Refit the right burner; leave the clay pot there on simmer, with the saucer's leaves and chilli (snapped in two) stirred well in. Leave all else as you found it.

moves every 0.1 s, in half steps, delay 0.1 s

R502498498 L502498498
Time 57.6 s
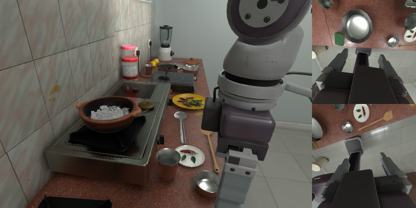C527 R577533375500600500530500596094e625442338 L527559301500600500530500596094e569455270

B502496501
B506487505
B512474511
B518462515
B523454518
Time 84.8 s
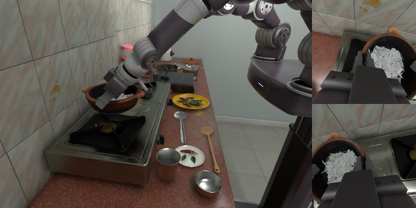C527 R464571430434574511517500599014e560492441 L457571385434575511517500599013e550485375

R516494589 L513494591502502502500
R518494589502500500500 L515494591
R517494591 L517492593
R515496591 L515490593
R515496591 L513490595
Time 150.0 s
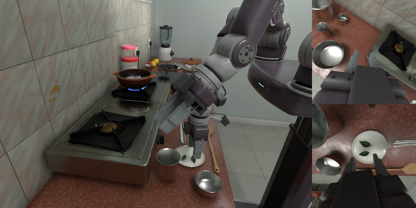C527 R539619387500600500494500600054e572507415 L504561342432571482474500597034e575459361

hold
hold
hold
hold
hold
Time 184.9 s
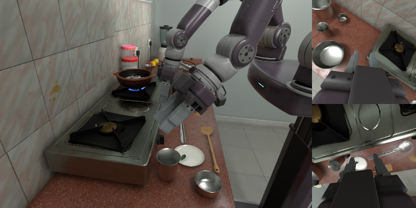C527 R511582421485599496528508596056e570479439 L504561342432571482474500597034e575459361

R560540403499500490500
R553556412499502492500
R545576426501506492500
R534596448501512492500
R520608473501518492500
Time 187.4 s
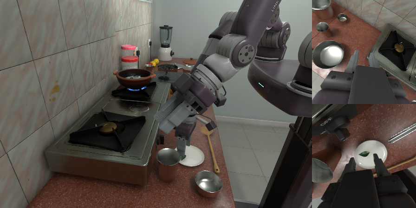C527 R529619390500600500545500589056e568510418 L504561342432571482474500597034e575459361

hold
hold
hold
hold
hold
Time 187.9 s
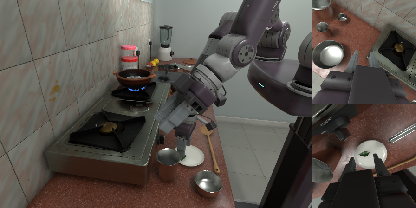C527 R529619390500600500545500589056e568510418 L504561342432571482474500597034e575459361

hold
hold
hold
hold
hold
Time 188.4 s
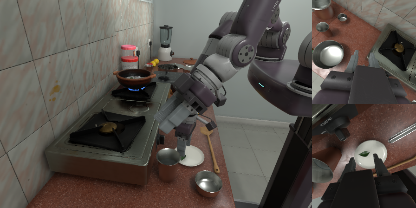C527 R529619390500600500545500589056e568510418 L504561342432571482474500597034e575459361

hold
hold
hold
hold
hold
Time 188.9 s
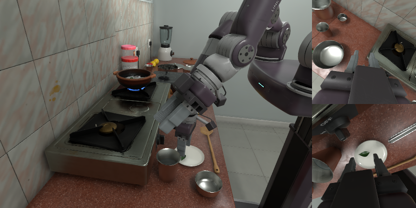C527 R529619390500600500545500589056e568510418 L504561342432571482474500597034e575459361

hold
hold
hold
hold
hold
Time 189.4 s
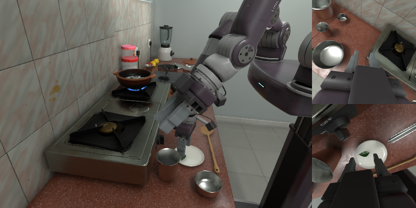C527 R529619390500600500545500589056e568510418 L504561342432571482474500597034e575459361

hold
hold
hold
hold
hold
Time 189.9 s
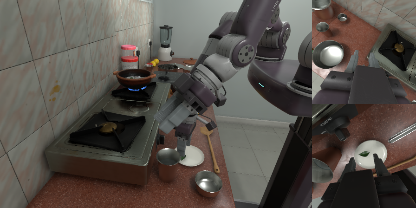C527 R529619390500600500545500589056e568510418 L504561342432571482474500597034e575459361

hold
hold
hold
hold
hold
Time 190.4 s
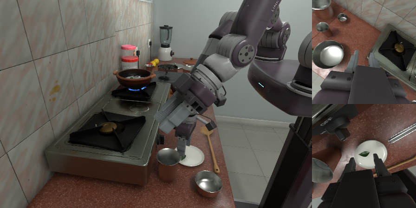C527 R529619390500600500545500589056e568510418 L504561342432571482474500597034e575459361

hold
hold
hold
hold
hold
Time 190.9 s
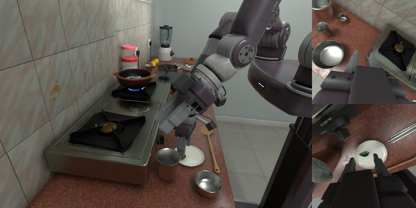C527 R529619390500600500545500589056e568510418 L504561342432571482474500597034e575459361

hold
hold
hold
hold
hold
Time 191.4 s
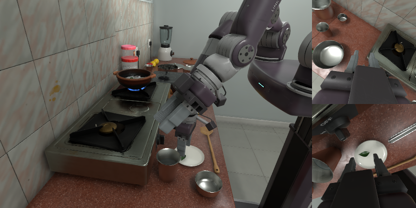C527 R529619390500600500545500589056e568510418 L504561342432571482474500597034e575459361

hold
hold
R506516503500500500485
R512534504
R512536504498498502500
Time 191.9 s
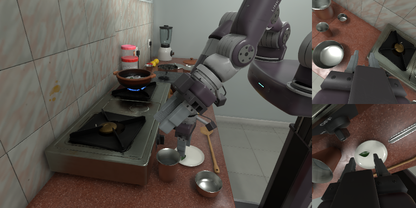C527 R529621390500600500545500589048e568512418 L504561342432571482474500597034e575459361

R508530503
R506522503
R504516503500500500500
hold
R504502503
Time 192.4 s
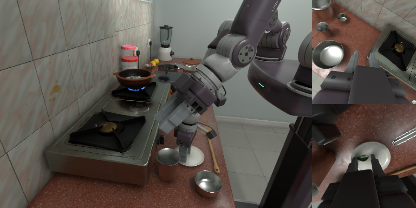C527 R531629390500600500544500590041e568517417 L504561342432571482474500597034e575459361

R505500509
R510498516
R511498520
R512498518
R512498518
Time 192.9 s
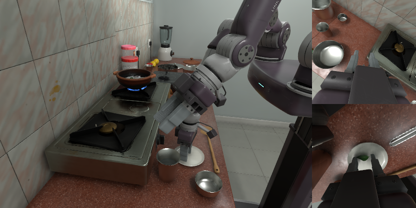C527 R532629393499600500544501590041e568516418 L504561342432571482474500597034e575459361

R510498516
R505494509
R500488500500500500517
R495488495
R490490497
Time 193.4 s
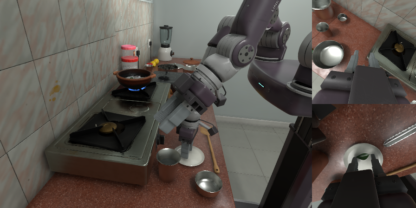C527 R533628395499600499544501590055e568514419 L504561342432571482474500597034e575459361

hold
R498496500
hold
hold
R503502506500496500497
R503508510502492500496
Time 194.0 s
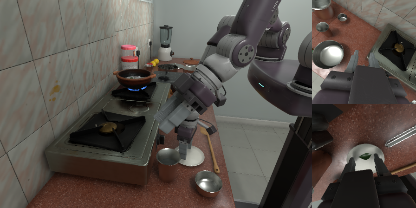C527 R532627394500600500544501590058e567514419 L504561342432571482474500597034e575459361

R503510510502494500500
R501510504
R502506502
R502500502500500500497
hold
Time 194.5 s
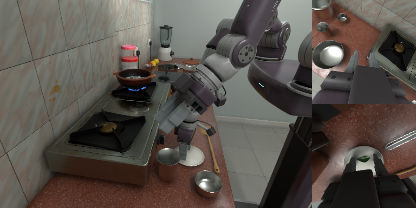C527 R532629396500600501540500592054e567516419 L504561342432571482474500597034e575459361

R502500502500500500497
hold
R502500500500500500497
hold
R502500500500500500497
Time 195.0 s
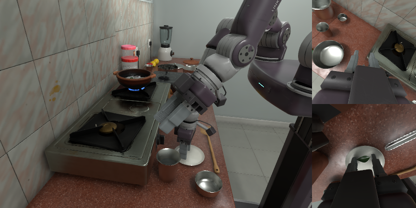C527 R532629396500600500540500592045e567516420 L504561342432571482474500597034e575459361

hold
hold
R504498503
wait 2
R502496500
hold
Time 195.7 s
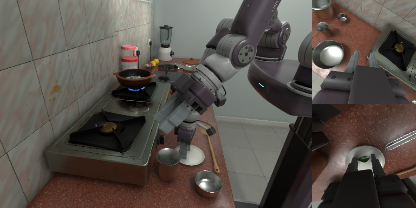C527 R532629396500600500540500592043e567516420 L504561342432571482474500597034e575459361

R502494502
R502490502
R502486502
R502476500
R502464500
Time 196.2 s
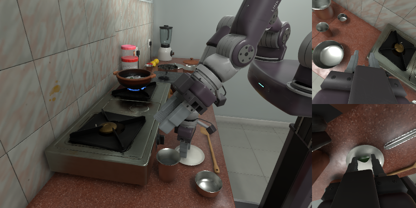C527 R532627396500600500540500592043e567514420 L504561342432571482474500597034e575459361

R502458500
R504464503
R504478503
hold
hold
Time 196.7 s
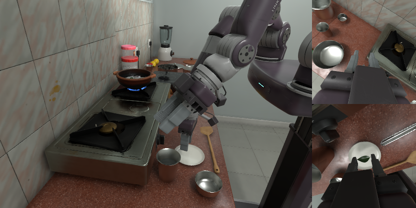C527 R532619396500600500540500592043e568507420 L504561342432571482474500597034e575459361

hold
R502462502498492502500
R499426508497486504500
R488402525497484508500
R477398545497486508500
R464408570497490508500
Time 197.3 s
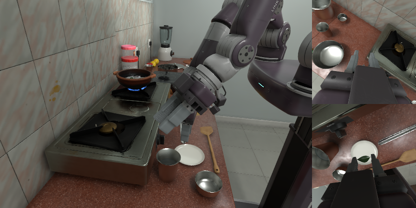C527 R530606398497600498533503595043e570495424 L504561342432571482474500597034e575459361

R454424586497496508500
R446440599499500508500
R443454605501502510500
R442460609503502510500
R442462609503502510500
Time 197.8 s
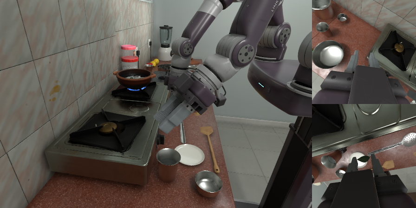C527 R517588420488599495529508595043e570480440 L504561342432571482474500597034e575459361

R442462611503502510500
R440464611505500511500
R440464611507500511500
R440464611507500511500
R440468613507498509500
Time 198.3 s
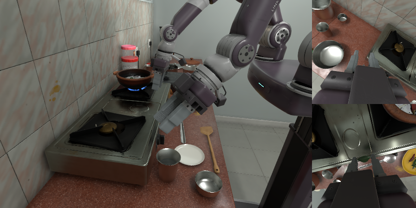C527 R501578449480598497529509595043e567477456 L504561342432571482474500597034e575459361

R442472613507498509500
R440476613509496511500
R439480615510496512500
R442486613511496510500
R445496605511494510500
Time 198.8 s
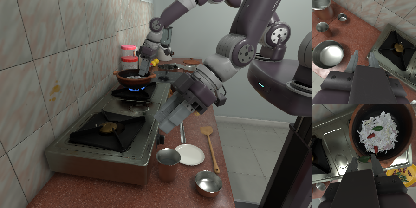C527 R485572478472596502525505597043e562482470 L504561342432571482474500597034e575459361

R458520581509496507500
R472540555505498505500
R486550528
R494550511504500503500
R499532504
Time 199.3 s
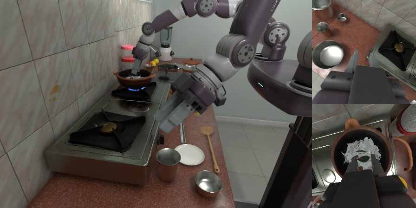C527 R475577496468594506522501597043e556495479 L504561342432571482474500597034e576459361

hold
hold
hold
hold
hold
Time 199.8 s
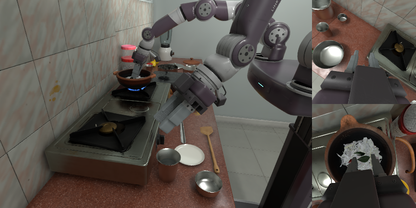C527 R474583497467594508522500597043e555498479 L504561342432571482474500597034e576459361

hold
hold
hold
hold
hold
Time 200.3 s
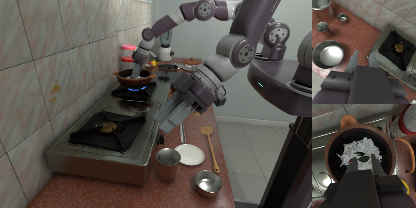C527 R474583497467594508522500597043e555498479 L504561342432571482474500597034e576459361

hold
hold
hold
hold
hold
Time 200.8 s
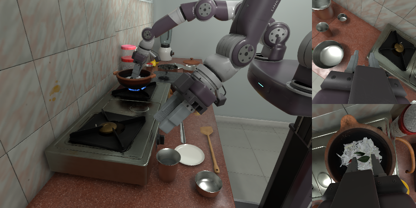C527 R474583497467594508522500597043e555498479 L504561342432571482474500597034e576459361

hold
hold
hold
hold
hold
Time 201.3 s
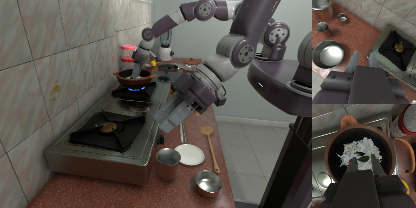C527 R474583497467594508522500597043e555498479 L504561342432571482474500597034e576459361

hold
hold
hold
hold
hold
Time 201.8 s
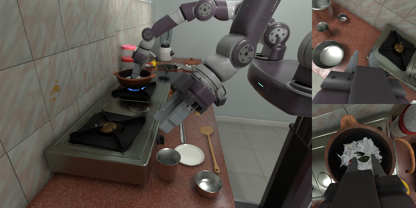C527 R474583497467594508522500597043e555498479 L504561342432571482474500597034e576459361

hold
hold
hold
hold
hold
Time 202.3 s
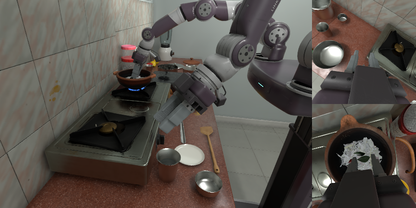C527 R474583497467594508522500597043e555498479 L504561342432571482474500597034e576459361

hold
hold
hold
hold
hold
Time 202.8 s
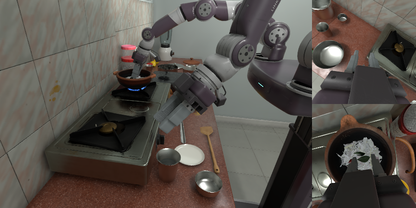C527 R474583497467594508522500597043e555498479 L504561342432571482474500597034e576459361

hold
R504498501500500500514
hold
hold
hold
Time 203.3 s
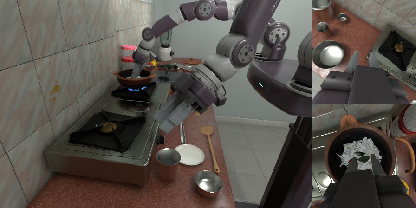C527 R475583497467594508522500597043e555498479 L504561342432571482474500597034e576459361

hold
hold
R502492498
R502468498
R502444500
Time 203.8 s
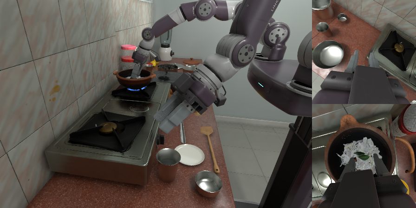C527 R474582497467594508522500597057e555498479 L504561342432571482474500597034e576459361

R504436501
R511446493500498500478
R528470472500490498500
R548492444501482494500
R567500423503474492500
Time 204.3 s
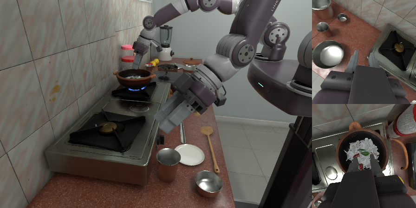C527 R477570495467594507519499598035e559488477 L504561342432571482474500597034e575459361

R581502410503468490500
R586504405503466490500
R586510405503466490500
R584518407503464490500
R584526409504462488500
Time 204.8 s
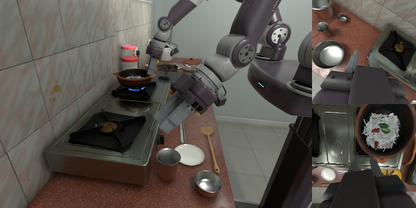C527 R494570474472596503494496600035e569474466 L504561342432571482474500597034e575459361

R581534410504460488500
R581538410503458490500
R581540410503458490500
R581540410503456490500
R581540410503454492500
